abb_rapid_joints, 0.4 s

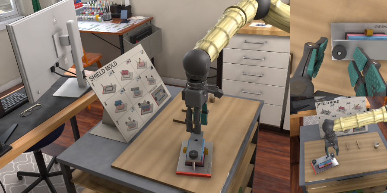R joints 113 2 79 96 -67 -78 84, 586 272 113, 0 0 -100, -9 100 0, 52. Torso joints 431. Camera 176 1083 698, 55 -70 -46, -81 -58 -9
MoveAbsJ [113.3,1.7,79.1,96.2,-67.3,-78.1,84.5], vmax, fine, tool0;
g_MoveTo 51.8;
Set_torso [431.0];

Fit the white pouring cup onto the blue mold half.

MoveAbsJ [112.4,10.9,82.2,100.9,-68.9,-82.8,57.3], vmax, fine, tool0;
